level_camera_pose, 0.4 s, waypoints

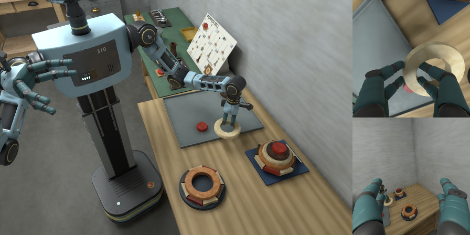R -296 377 475, 99 7 -13, -14 11 -98, 112, tips 19 -66 131, 19 66 131, -19 66 131, -19 -66 131. L 238 868 808, 1 100 4, -30 5 -95, 25, tips 18 20 130, 19 -21 130, -19 -20 131, -19 21 130. Base. Camera 984, -1 72 69, 100 2 0
R426594369599507487486511402112t500500500i500500500m500500500r500500500 L559717452501600504470505405025t500500500i500500500m500500500r500500500 B500500500

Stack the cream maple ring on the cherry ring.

L540718416501600507470507405010t501486495i500523491m500525489r500475489
